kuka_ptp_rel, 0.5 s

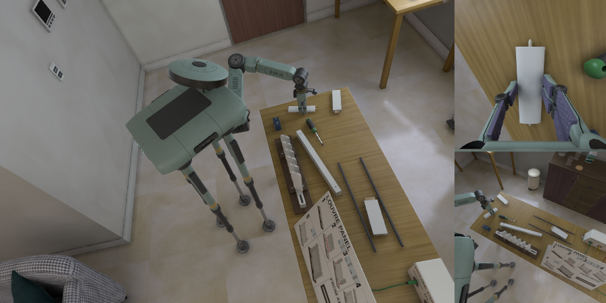R joints -54 105 94 120 79 79 -15, 643 -43 818, 0 0 -100, -76 -65 0, 45. Torso joints 615. Base. Camera -185 -949 2170, 18 59 -79, 77 -58 -26

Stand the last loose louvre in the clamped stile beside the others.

PTP_REL {A1 0.49, A2 1.22, A3 -4.28, A4 -3.41, A5 -6.82, A6 5.18, A7 8.41}
GRIP(29.0)
